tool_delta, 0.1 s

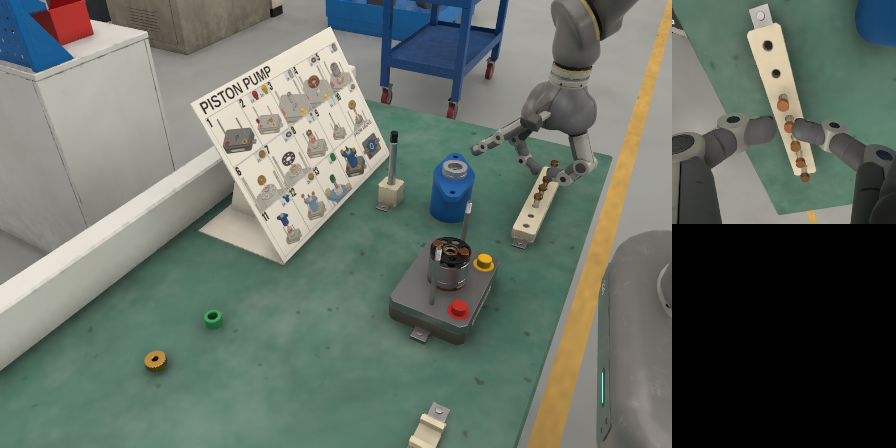R 367 517 810, 0 100 0, -66 0 75, 13, tips 0 -19 157, 30 125 157, 0 17 160, -30 124 157. Base. Camera 609, -1 61 79, 100 1 0

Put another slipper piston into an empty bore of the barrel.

R499501510499499500500t500500500i500499500m500500500r500500500
